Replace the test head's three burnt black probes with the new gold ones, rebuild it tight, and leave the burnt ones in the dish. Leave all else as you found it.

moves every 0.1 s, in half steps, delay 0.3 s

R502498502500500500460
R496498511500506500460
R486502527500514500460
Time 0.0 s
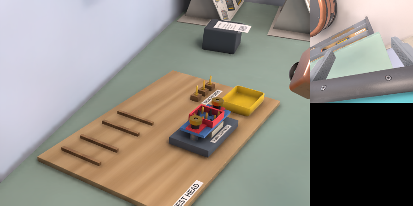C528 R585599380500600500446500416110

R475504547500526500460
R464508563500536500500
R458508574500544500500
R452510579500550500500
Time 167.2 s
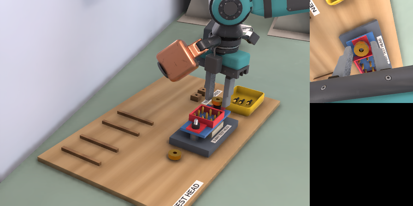C528 R544626493500600500586500450036

R502498500500348500500
R502496500500360500500
R502498500500382500500
R502498500500418498500
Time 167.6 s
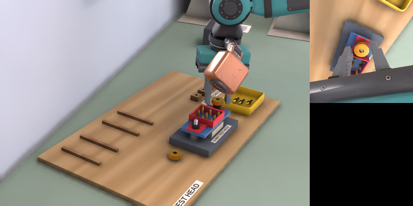C528 R544626494499600500595501530036

hold
hold
R502496502500494500464
hold
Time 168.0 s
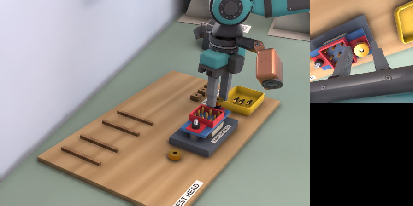C528 R544626493500600500562500579036

hold
hold
R502496500500506500500
R502496500500530500500
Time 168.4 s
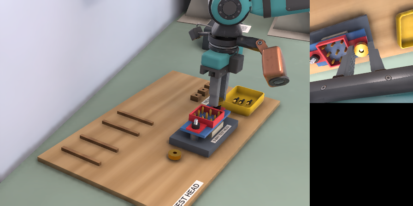C528 R544626494500600500558500582025

R502496500500562500500
R502496500500598500500
R502496500500626500500
R502496500500642500500
R502496500500650500500
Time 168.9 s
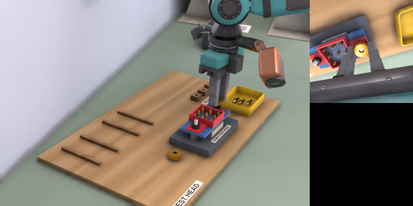C528 R544626494500600500571500570025

R502496500502654500500
R502496500502654500500
R502496500500654500500
R502496500500654500500
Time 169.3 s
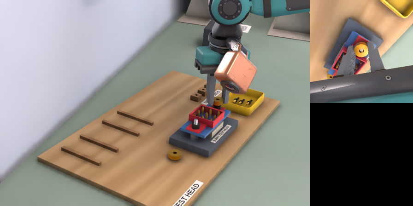C528 R544626494500600500600500504025

R502496500500654500500
R502496500500654500500
R500496500500654500500
R500496500500654500500
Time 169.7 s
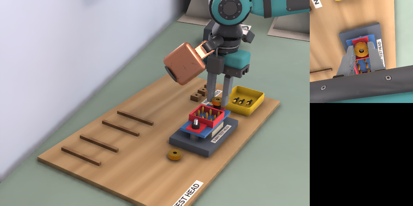C528 R544627494500600500571500430025

R500496500500654500500
R500496500500654500500
R500496500500654500500
R500498502500654500500
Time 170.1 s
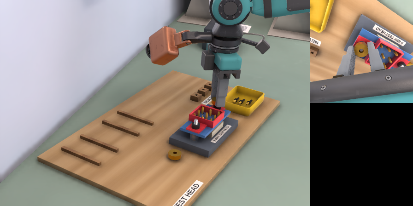C528 R544627493500600500497500400025

R500498502500654500500
R500498502500654500500
R500496502500656498500
R502496502500656498500
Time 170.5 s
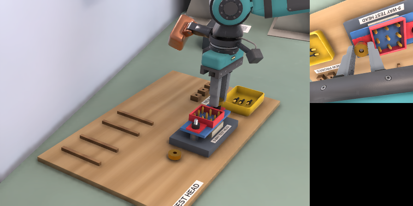C528 R544627493500600500425499434025

R502496502500654498500
R502496502500654498500
R502496502500654498500
R502496502500652498500
